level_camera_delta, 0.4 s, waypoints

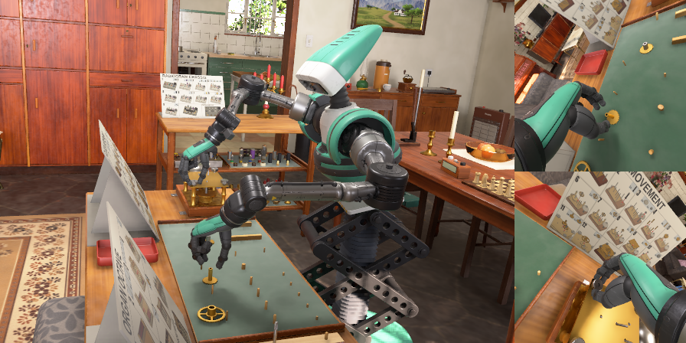R -165 481 1526, 1 100 0, -96 1 -29, 17, tips 15 30 124, 24 62 125, 7 62 125, -10 41 57, -22 41 52. L -69 532 1075, 0 100 0, 88 0 -47, 30, tips 15 -24 124, 24 -69 125, 6 -69 125, -10 -40 66, -22 -39 60. Base. Camera 595, 2 27 96, 100 -8 0

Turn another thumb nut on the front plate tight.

R499499500502602501485t502515495i499492497m500491496r500501499l500500500 L500500500500500500501t500500500i499500500m500501500r500500500l500500500 B500500500
